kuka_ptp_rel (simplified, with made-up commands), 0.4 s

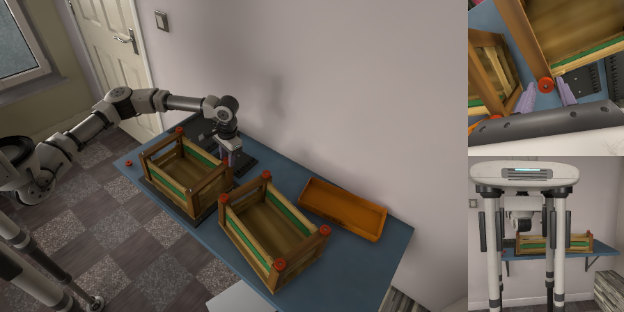R joints -17 96 86 83 84 95 124, 764 -246 159, 0 0 -100, 19 98 0, 41. Torso joints 618. Base. Camera 243 -721 873, 54 46 -70, 65 -76 1

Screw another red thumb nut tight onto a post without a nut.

PTP_REL {A1 -0.20, A2 1.38, A3 -1.14, A4 -0.21, A5 -1.22, A6 1.29, A7 -0.33}
GRIP(46.1)
